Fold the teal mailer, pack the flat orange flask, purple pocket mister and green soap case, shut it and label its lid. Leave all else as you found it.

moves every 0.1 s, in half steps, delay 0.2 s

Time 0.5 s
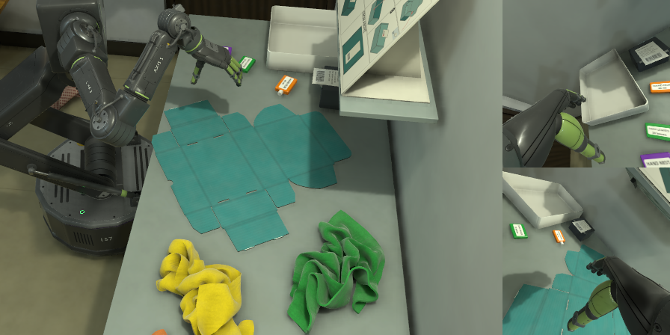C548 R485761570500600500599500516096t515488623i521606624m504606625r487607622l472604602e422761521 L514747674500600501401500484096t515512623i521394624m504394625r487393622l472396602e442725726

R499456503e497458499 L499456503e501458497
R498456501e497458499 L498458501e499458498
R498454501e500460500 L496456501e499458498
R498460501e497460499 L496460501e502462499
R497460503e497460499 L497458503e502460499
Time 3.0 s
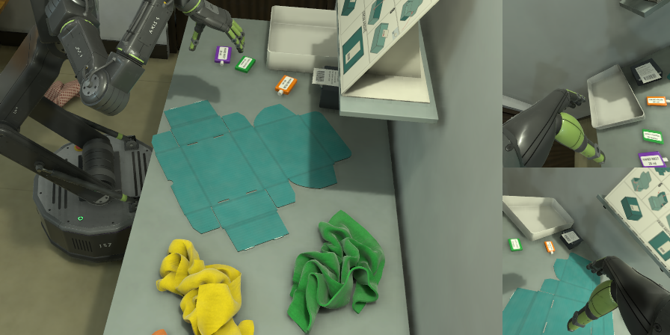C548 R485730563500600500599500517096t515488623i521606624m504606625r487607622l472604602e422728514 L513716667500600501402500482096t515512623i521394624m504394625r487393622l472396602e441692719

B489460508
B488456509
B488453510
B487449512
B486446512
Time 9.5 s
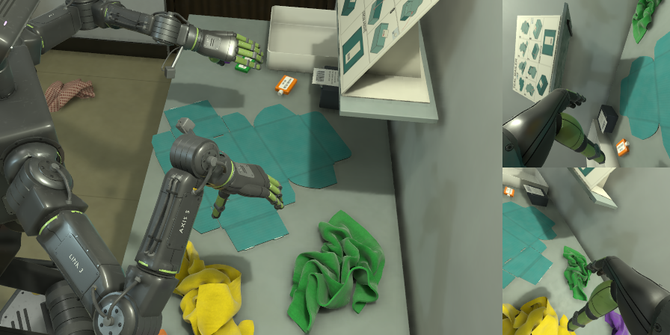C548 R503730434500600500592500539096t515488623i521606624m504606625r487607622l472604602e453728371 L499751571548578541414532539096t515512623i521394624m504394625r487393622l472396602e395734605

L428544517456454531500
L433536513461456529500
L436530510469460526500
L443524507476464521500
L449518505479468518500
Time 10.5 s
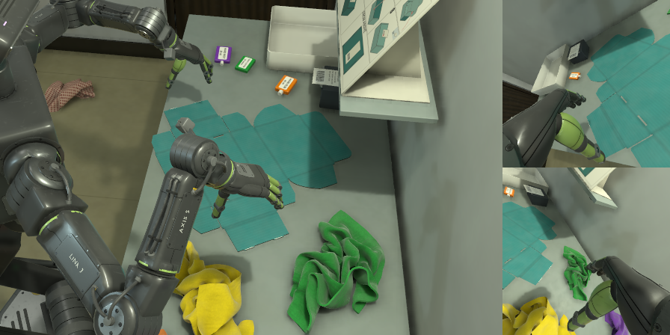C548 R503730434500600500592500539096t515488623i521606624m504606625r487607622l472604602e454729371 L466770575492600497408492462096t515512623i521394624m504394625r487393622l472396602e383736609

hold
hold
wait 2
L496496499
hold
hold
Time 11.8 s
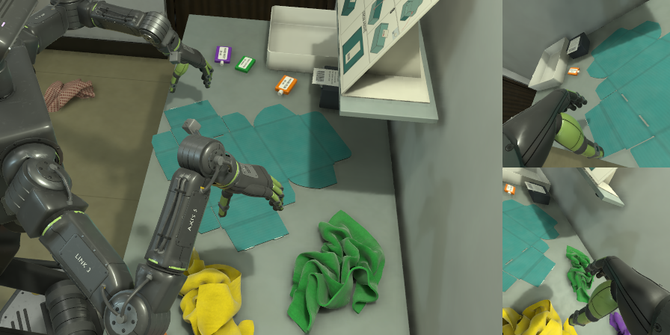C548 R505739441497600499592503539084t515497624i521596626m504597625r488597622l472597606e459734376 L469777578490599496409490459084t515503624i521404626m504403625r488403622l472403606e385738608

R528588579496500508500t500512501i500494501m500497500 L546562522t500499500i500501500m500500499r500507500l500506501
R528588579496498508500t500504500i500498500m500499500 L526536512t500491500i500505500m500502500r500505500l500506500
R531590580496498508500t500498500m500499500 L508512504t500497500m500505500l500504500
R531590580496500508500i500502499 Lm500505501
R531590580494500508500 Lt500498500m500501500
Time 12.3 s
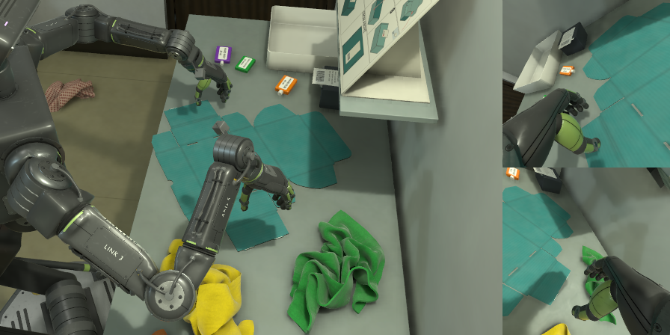C548 R514765463487599494591514540066t515509625i521588626m504591625r488592622l473593608e469748395 L482793584490599495409489460062t515491625i521415626m504413625r488417622l473415609e392745603

R531590580496500508500i500501500 Lt501485498i500507499m500502499
R530584574496500508500 Lt500501500i500501500m500501500
R518550545 Lt500504500i500498500m500501500
R505514513
hold
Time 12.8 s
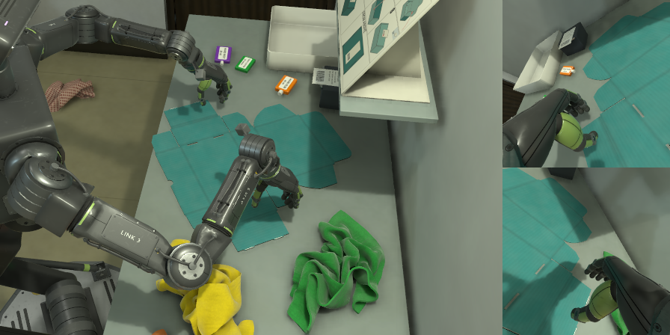C548 R523790485478597490589525539072t515503625i521591625m504591625r488592622l473593608e474757417 L482794584491599496409490460043t516480624i521423625m504419625r488419622l472417609e392745603

hold
hold
hold
R499496498
R499494498
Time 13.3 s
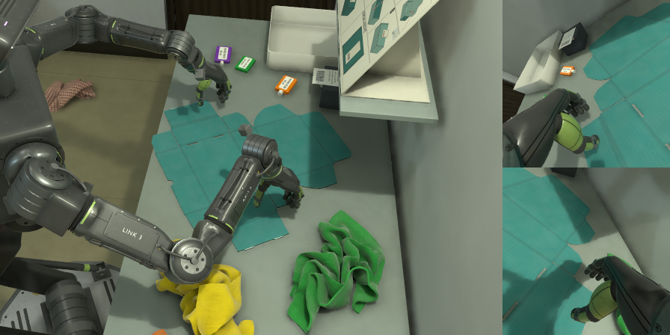C548 R523792487478597490589524539072t515503625i521591625m504591625r488592622l473593608e474758419 L482793584491599496409490460052t515487624i521420625m504419625r488419622l472417609e391745603

hold
hold
hold
R499524496 L499524498
R497548492 L499546496
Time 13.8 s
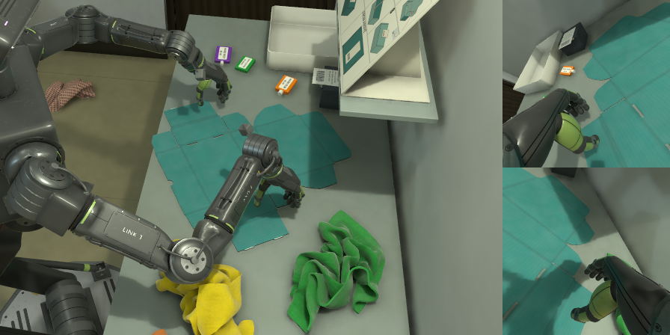C548 R523792487478597490589524539072t515503625i521591625m504591625r488592622l473593608e474758419 L482793584491599496409490460052t515487624i521420625m504419625r488419622l472417609e392745603

R495548493 L498546494
R497532497 L497530497
R497516497 L495516498
hold
hold
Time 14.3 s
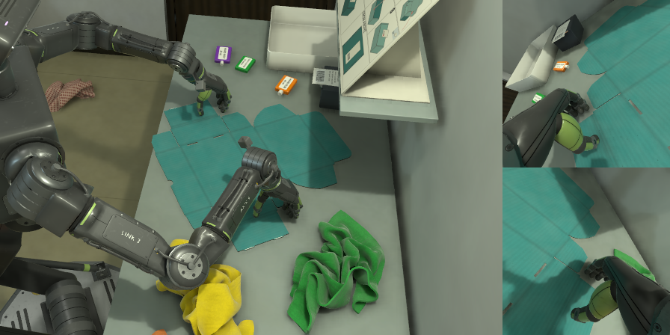C548 R523802486478597490589525539072t515503625i521591625m504591625r488592622l473593608e471761418 L482803583490599496409489460052t515487624i521420625m504419625r488419622l472417609e391749602

hold
R498498501
R498500501 L498500501
R497502499 L498502501
R495502498 L495502498
R493502498 L492504496
R490504501 L488504496
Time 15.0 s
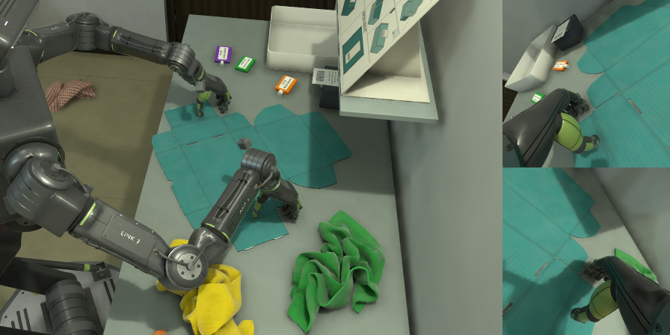C548 R523803486478597490589524539072t515503625i521591625m504591625r488592622l473593608e471762418 L482803583491599496409490460052t515487624i521420625m504419625r488419622l472417609e391749602

R487504505 L485504493
R480504503 L479504488
R475504500 L475504483i500502500
R473504495 L473504484
R472504493i501498500 L474504488i500503500
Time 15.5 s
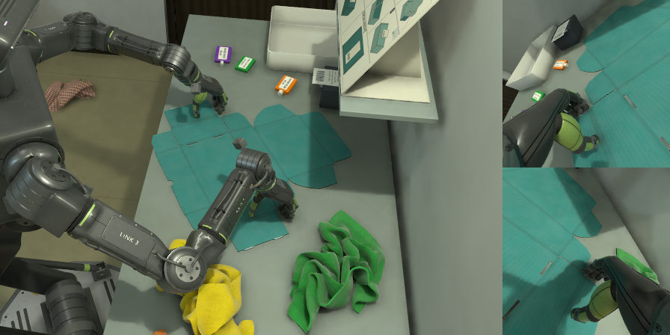C548 R520803486479597490589523539073t515503625i521592625m504591625r488592622l473593608e470763417 L479804581492600496409491460053t515487624i521418625m504419625r488419622l472417609e389750602

R472504493 L475504494
R475504496 L478504497499502503500m500501500
R484504497i500498501 L485504499
Li500502501
hold
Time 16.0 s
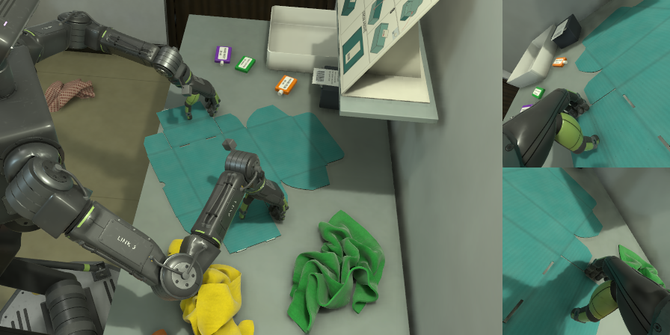C548 R514803485479597490589523539073t515503625i521591625m504591625r488592622l473593608e468764414 L474804579492600496409491460052t515487624i521419625m504420625r488419622l472417609e385750604

Ri500497500
Li500502500
B498505496
B495513489
B493524480
B490534473
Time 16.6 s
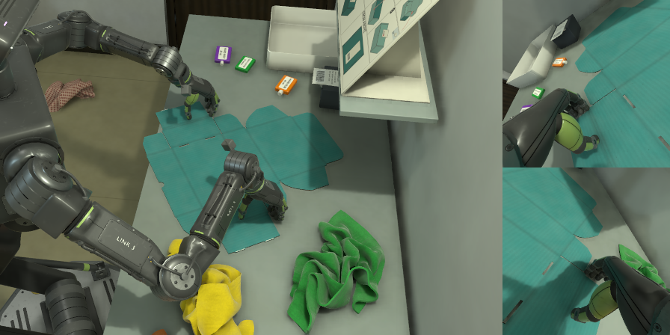C548 R514803485479597491589523539072t515503625i521591625m504591625r488592622l473593608e468764414 L474803579491600496408491461052t515487624i521420626m504420625r488419622l472417609e384750605

B488542466
R491504505499500503500 B486549460
Li500500499 B485555456
B484560452
Ri500499500 Li500499500 B483563450
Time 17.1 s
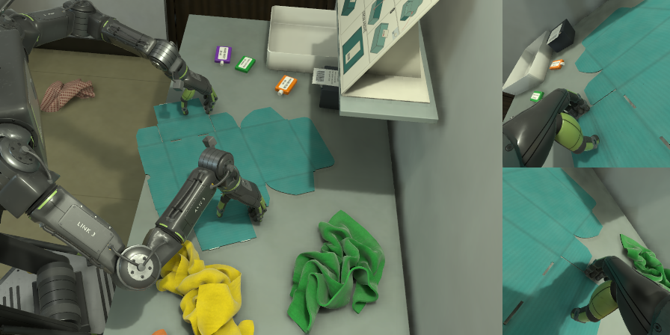C548 R499803486478597494594523527072t515503625i521590625m504591625r488592622l473593608e447764420 L471803584491600497404490473051t515487624i521422626m504420625r488419622l472417609e385750619

Li500498500m500499500 B483564448
Ri501500500 Lm500499501 B483563449
Lm500499501 B483561450
Ri500501500 B484558453
Rm500499500 Li499499501m499498501 B486553457
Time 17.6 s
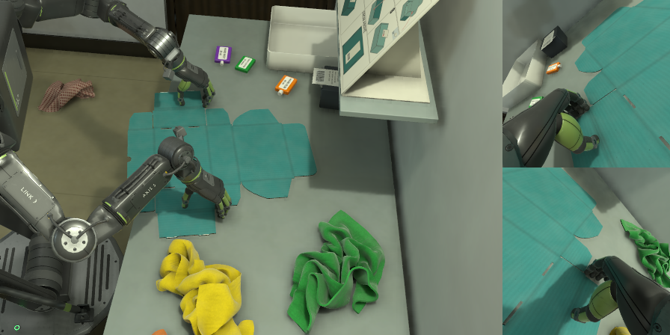C548 R476803491477597498597523508072t515503625i521590625m504591625r488592622l473593608e413764436 L468804593490600498401490492051t515487624i521420625m504421625r488419622l472417609e391750642

B487547462
B489539468
Lm500498500 B491530476
B493521483
Rm500501500 B496511491
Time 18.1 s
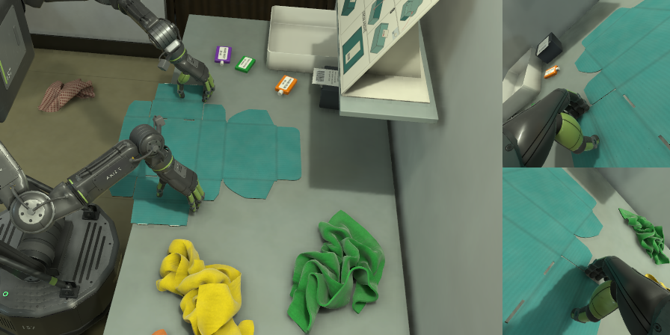C548 R460803498477597501597523494073t515503625i521592625m504590625r488592622l473593608e389764453 L468803600491600500401491507052t515487624i521420626m504420625r488419622l472417609e399750661

Ri501497500
Ri501497501
hold
Ri500498501
Li501499500
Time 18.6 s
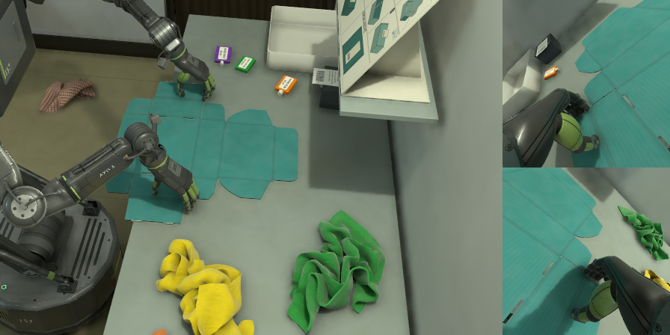C548 R458803498477597502597523492072t515503625i522591625m504591625r488592622l473593608e384764457 L468803600490600500401490509053t515487624i520420626m504419625r488419622l472417609e401750665

hold
Ri500498500
Lm500501501
Li501499500
Ri499498500 Lm500501500
R500484500502502499500 L495486493500500500500
R501460497504504501500 L490466482
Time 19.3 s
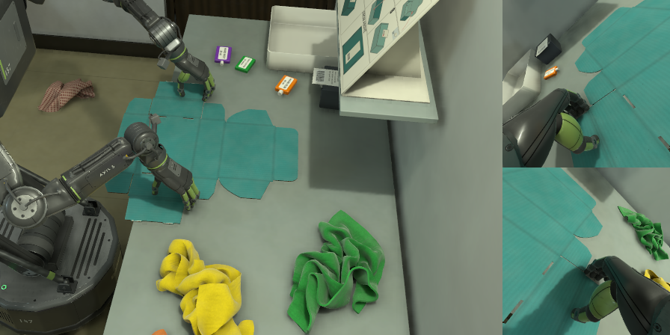C548 R458803499477597502597523492073t515503625i522591626m504591625r488592622l473593608e384764457 L468803600491600500401491509053t515487624i521419625m504419626r488419622l472417609e401750665

R511448494514510504500i500500499 L476460457499500498500
R522456490531520508500i500501500 L456476424501500496500i500501500
R530466487541526509500i500502500 L446490400500498494500
R531472487543528508500 L443494393500498494500
R531472487542530511500 L442496395500500494500e533524427
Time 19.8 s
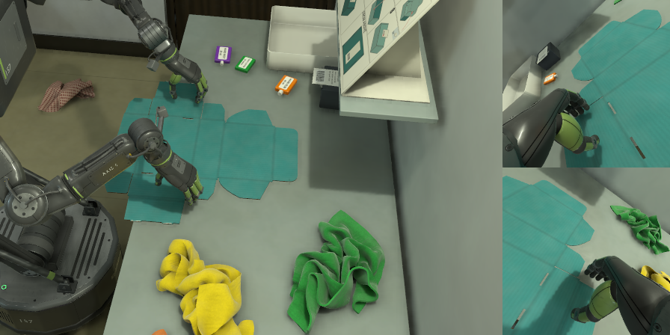C548 R462793498475595520595528485072t515503625i521590625m504591625r488592622l473593608e386762457 L461797588493600500401493508053t515487624i521419625m504420625r488419622l472417609e404750661

R530472489542530511500 L442494397500500494500e533520420
R530474489541528509500 L443496399501498496500e528524412
R528476490541528509500 L445502405501498496500e520526408
R528474490543530508500 L458516428e510524431
R529474492543530508500 L480534467499500498500e496522470
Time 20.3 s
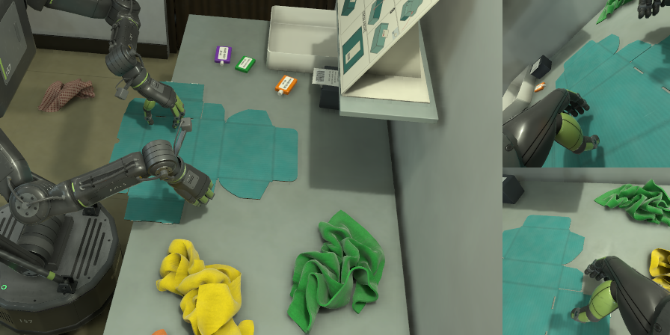C548 R471786496478575562586545475073t515503625i521591625m504591625r488592622l473593608e388762459 L446797559499600500400499507052t515487624i521420625m504420625r488419622l472417609e412758640

R528476494541530509500 L494540496e490518495
R528474496541530509500 L499532504
R526476495542528511500 L499520503
R527476493542528511500 L497516503
R530478494541530509500 Lt500499500
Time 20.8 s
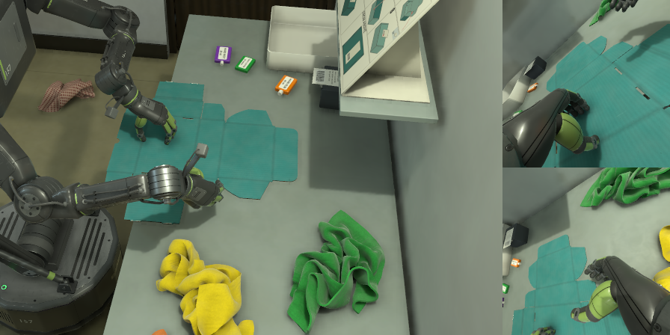C548 R480778495495542591573563475073t515503625i521591625m504591625r488592622l473593608e390763462 L443804552501600500400501507051t515487624i521421625m504421625r488419622l472417609e412763631

R530478496541530509500 Li500498500
R528476496541528509500 L495516504501502496500m500498500
R527476497544528510500 L493516505499502485500m500498501
R527478497542530511500 L491516505498500475500
R527476499541530509500 L491516505499500468500
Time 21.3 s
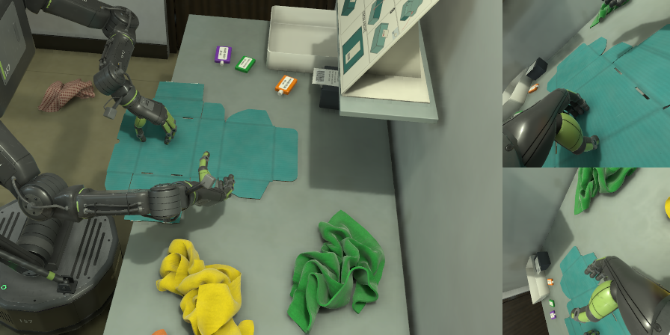C548 R489770493520504598561578485073t515503625i521591625m504591625r488592622l473593608e391765466 L443804552504600499400504507052t515487624i521421625m504420625r488419622l472417609e412763631

R522480501532522506500 L491516505498500465500i500498501m501498501
R510490503516510503500 L493516505497500463500i500498501e487516505
L494516506498500465500t501498501i500497501m501497501
L496516506497500467500
L498516505498500469500m500498501
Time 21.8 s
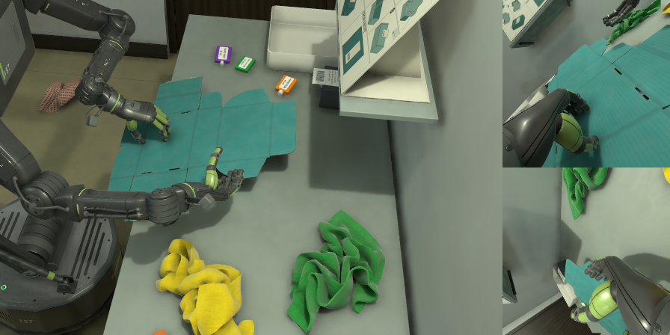C548 R494765492538479590554584496073t515503625i521591625m504591625r488592622l473593608e390770471 L441804552535593497407536506052t514487624i521420626m504420625r488419622l472417609e409767632

L500516506498500471500i500498500
L504516505499500479500
L506514504t502499500
L508512504501500497500m500499500
Li500499499
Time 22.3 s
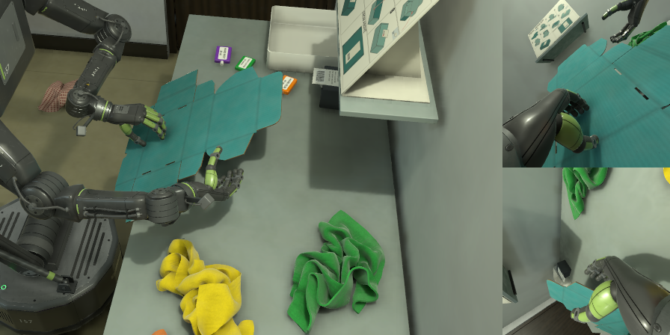C548 R494765493538479590555584496073t515503625i521591625m504591625r488592622l473593608e390770471 L440804552557582494418557505052t514486625i521419626m504419626r488419622l472417609e406771632

Lm499500500
hold
Lt503499500i501500500
R503500503 L508512506m500500501
Li501501500
hold
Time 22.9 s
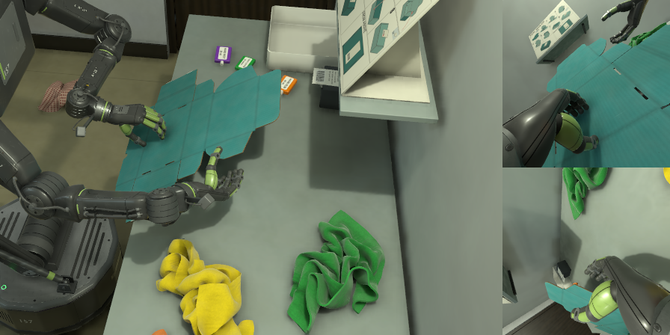C548 R494765492538479590555584496073t515503625i521591625m504591625r488592622l473593608e390770471 L440804552557582494418558505053t514487624i521418625m504419625r488419622l472417609e405771632

Li500501500
R501500502 Lt504499500m500501501
R501500508
R505502532 Lt504499501m500501502
R509504561
R510504575
R511504574
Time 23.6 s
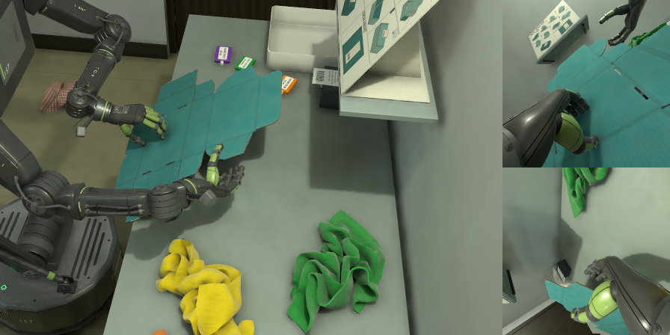C548 R495766497538479590555584496073t515503625i521591625m504591625r488592622l473593608e390770472 L440804552557582494418558506053t514487624i522419625m504419626r488419622l472417609e405771632

R511504573 Lt505499500
R507502568 L508512506501498502500m500501500
R488482544499500490500 L510512505501498510500e505492502
R468464518495498480500e475520490 L510512505503498520500m499501500e510488503
R467476503491492475500l500498501 L512512504504500528500
